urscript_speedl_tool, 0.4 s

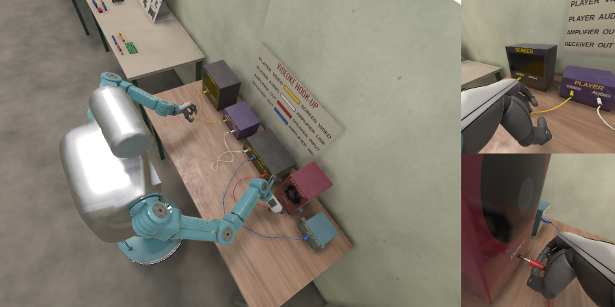R 399 1158 364, 38 90 22, 50 0 -87, 3, tips 18 33 107, 18 57 108, 6 45 63. L -66 1080 852, 63 77 -15, -24 0 -97, 16, tips 17 -25 106, 17 -68 108, 7 -44 74. Base. Camera 1196, 11 86 50, 99 -13 0

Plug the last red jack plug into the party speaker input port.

speedl(in_tool([0.013, -0.001, 0.008, 0.00, 0.00, 0.00]), a=5) # right
rq_move(255) # right
set_thumb([0.000, 0.000, 0.000]) # right
set_index([0.000, 0.000, 0.000]) # right
set_middle([0.000, 0.000, 0.000]) # right
speedl(in_tool([0.000, 0.000, 0.000, 0.00, 0.00, 0.00]), a=5) # left
rq_move(213) # left
set_thumb([0.000, 0.000, 0.000]) # left
set_index([0.000, 0.000, 0.000]) # left
set_middle([0.000, 0.000, 0.000]) # left
set_base([0.000, 0.000, 0.000])
